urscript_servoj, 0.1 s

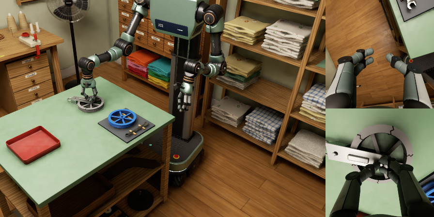R joints 28 7 68 6 -95 -123, 564 -297 53, 1 -1 -100, -51 86 -1, 0, tips 0 -8 145, 12 7 146, -12 5 145. L joints -8 12 125 10 -95 60, 441 272 137, 37 0 -93, -56 -80 -23, 27, tips 0 23 145, 12 -22 147, -12 -22 147. Torso joints 786. Base. Camera 1717 908 1087, -71 -42 -56, -53 85 4
servoj([0.4837, 0.1240, 1.1787, 0.1054, -1.6578, -2.1494]) # right
rq_move(255) # right
set_thumb([0.000, -0.008, 0.145]) # right
set_index([0.012, 0.007, 0.146]) # right
set_middle([-0.012, 0.005, 0.145]) # right
servoj([-0.1347, 0.2070, 2.1804, 0.1788, -1.6496, 1.0448]) # left
rq_move(200) # left
set_thumb([0.000, 0.023, 0.145]) # left
set_index([0.012, -0.022, 0.147]) # left
set_middle([-0.012, -0.022, 0.147]) # left
set_torso([0.786])
set_base([0.000, 0.000, 0.0000])

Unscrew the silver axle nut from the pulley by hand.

servoj([0.4904, 0.1213, 1.1593, 0.1038, -1.6528, -2.6563]) # right
set_thumb([0.000, -0.005, 0.144]) # right
set_index([0.012, 0.003, 0.145]) # right
set_middle([-0.012, 0.004, 0.144]) # right
servoj([-0.1331, 0.2052, 2.1795, 0.1772, -1.6508, 1.0435]) # left
rq_move(199) # left
set_index([0.012, -0.022, 0.146]) # left
set_middle([-0.012, -0.022, 0.146]) # left
set_base([0.000, 0.000, -0.0001])
